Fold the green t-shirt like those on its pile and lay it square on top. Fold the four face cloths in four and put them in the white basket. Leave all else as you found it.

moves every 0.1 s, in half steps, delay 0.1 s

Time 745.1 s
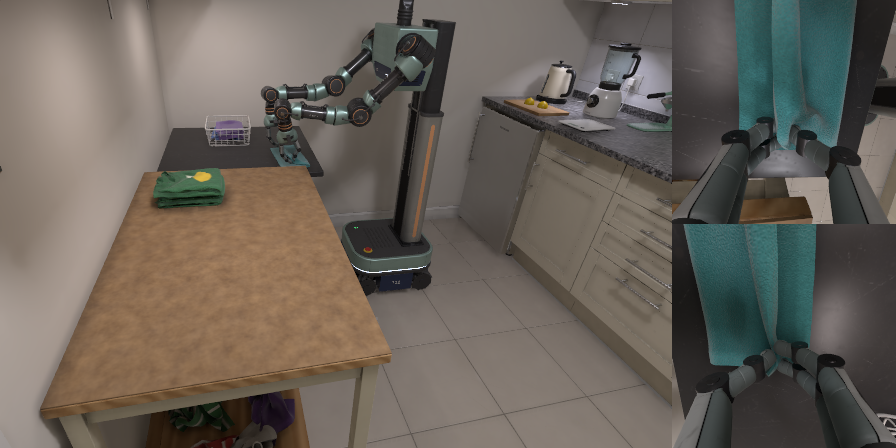C530 R435659716512599497408510463000t500483644i512497644m488499645e502593748 L457659668512597519593483531000t500510645i512497648m488495647e530602666

hold
R503498502 L503498500
hold
Rt500521490i500488493m500485491 Lt500490495i500509495m500508496
Rt500511496i500502498m500500497 Lt500500498i500496498m500496499
R502498501t500499501i500519502m500517501 Lt500512500i500482499m500484500
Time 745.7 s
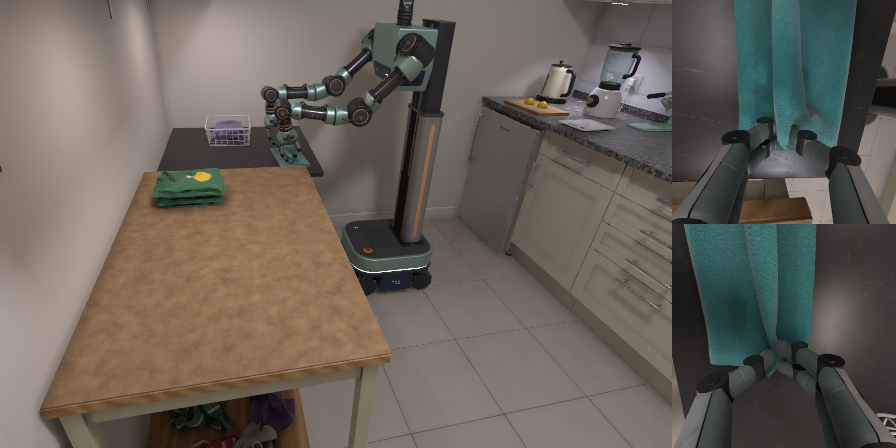C530 R435658716512599497408510463000t500483644i512497644m488499645e502593748 L457659668512597519593483531000t500510645i512497648m488495647e530602666

Rt500494501i500524502m500523501 Lt500516501i500482499m500479500
Rt500491502i500524502m500522501 Lt500517501i500479499
Ri500513502m500513501 Lt500509500i500488500
Rt500497501i500505501m500505501 Lt500503500
hold
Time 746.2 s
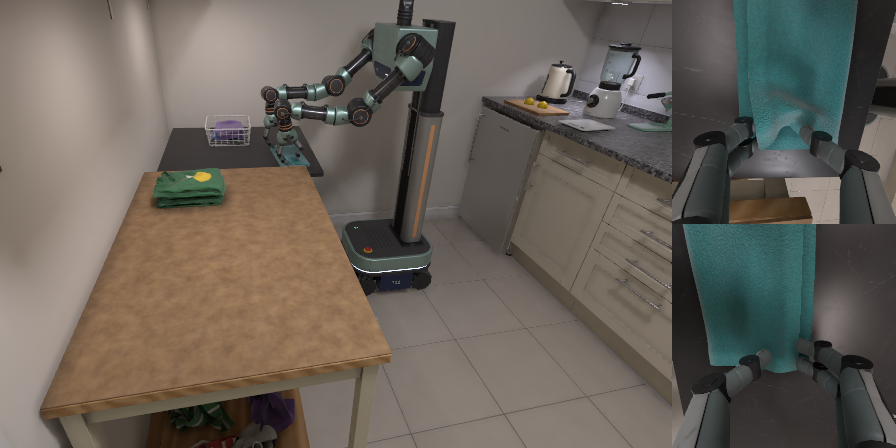C530 R435659716512599497408510463028t500477645i512522646m488522646e501593748 L457659668512597519593483531034t500527645i512476646m488475646e530602666

Ri500499500m500499500
Rt500501500
hold
Ri500499500 L500498500
hold
R500496500 L498496499
L498496499
R500494500 L496494499
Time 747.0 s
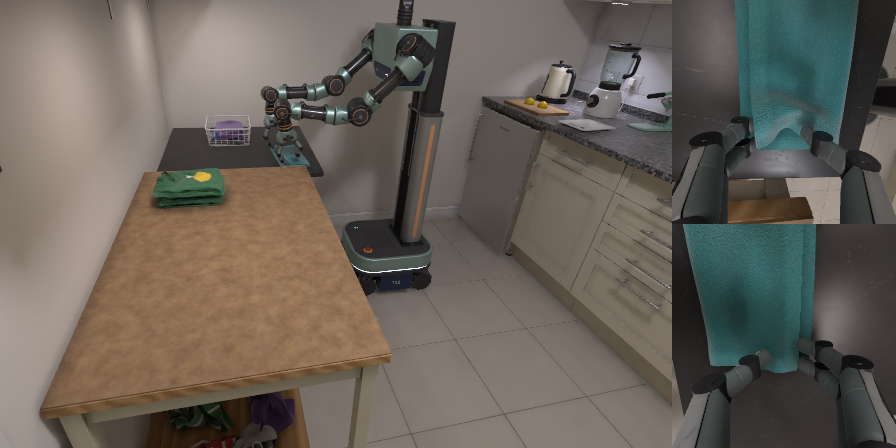C530 R435658716512599497408510463028t500477646i512522647m488522647e501592748 L457659667512597519593483531036t500527645i512474647m488474646e529602666

R500496500 L496494499
R497496500 L494494498
R497496500 L497496498
R500494500 L498496499
hold
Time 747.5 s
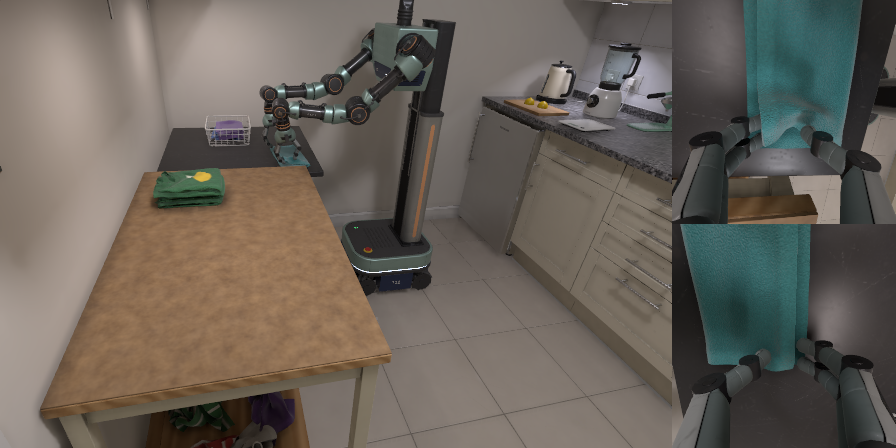C530 R433658716512599497408510463028t500477646i512522647m488522647e500591748 L455658667512597519593483531036t500527645i512474647m488474646e528600665

R503496500 L500496500
hold
hold
hold
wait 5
R503494500 L504498495
